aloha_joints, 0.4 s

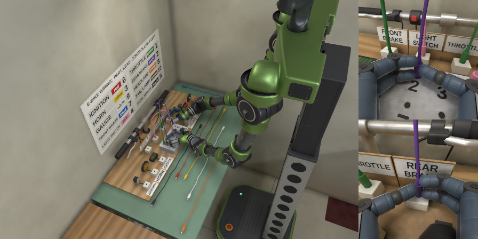R joints 5 16 44 90 -54 -16, 685 -145 42, 93 18 -32, 22 -97 8, 3, tips 0 -9 127, 12 10 130, -12 11 133. L joints -30 6 52 7 24 87, 608 28 55, 96 22 -15, 22 -97 -5, 2, tips 0 9 127, 12 -9 130, -12 -11 131. Torso joints 745. Base. Camera -38 996 1390, 34 -61 -72, -90 -43 -7
[-0.530, 0.105, 0.901, 0.129, 0.422, 1.523, 0.02, 0.000, 0.009, 0.127, 0.012, -0.009, 0.130, -0.012, -0.011, 0.131, 0.083, 0.279, 0.761, 1.569, -0.945, -0.288, 0.02, 0.000, -0.009, 0.127, 0.012, 0.010, 0.130, -0.012, 0.011, 0.133, 0.745, 0.000, 0.000, 0.000]

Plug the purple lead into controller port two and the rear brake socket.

[-0.529, 0.106, 0.886, 0.128, 0.420, 1.529, 0.00, 0.000, -0.004, 0.118, 0.012, 0.002, 0.123, -0.012, 0.004, 0.122, 0.084, 0.288, 0.716, 1.598, -0.946, -0.324, 0.00, 0.000, 0.004, 0.118, 0.012, -0.002, 0.123, -0.012, -0.005, 0.122, 0.743, 0.000, 0.000, 0.000]
